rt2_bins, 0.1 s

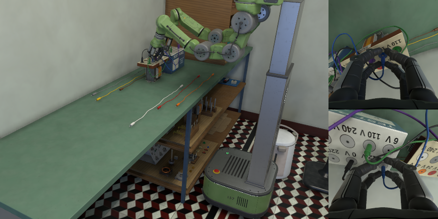R 692 -113 169, 28 9 -96, -26 97 2, 3, tips 18 -9 147, 18 10 147, -18 11 147, -18 -11 147. L 640 129 171, 28 -13 -95, 50 86 3, 4, tips 18 10 147, 18 -10 147, -18 -11 147, -18 11 147. Base. Camera -277 1800 742, 40 -80 -44, -89 -46 3

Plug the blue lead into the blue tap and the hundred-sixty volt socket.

0 128 128 127 128 128 128 249 128 128 128 128 128 128 128 128 128 128 128 127 128 128 128 128 128 128 248 128 128 128 128 128 128 128 128 128 128 128 128 128 128 128
